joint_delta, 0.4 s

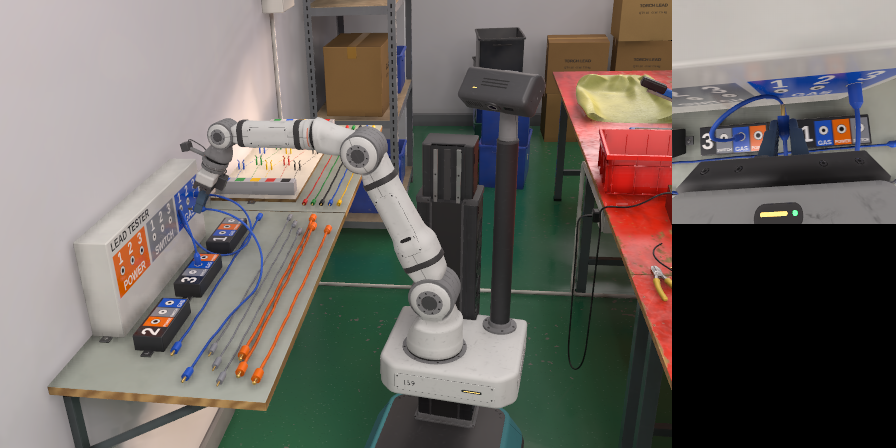R joints 92 20 73 4 63 -11, 57 -637 157, 6 -42 -91, -99 -14 0, 14. Torso joints 228. Base. Camera 1663 315 897, -86 -31 -41, -31 95 -5

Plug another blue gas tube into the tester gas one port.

R498523467501505503486 B500500500
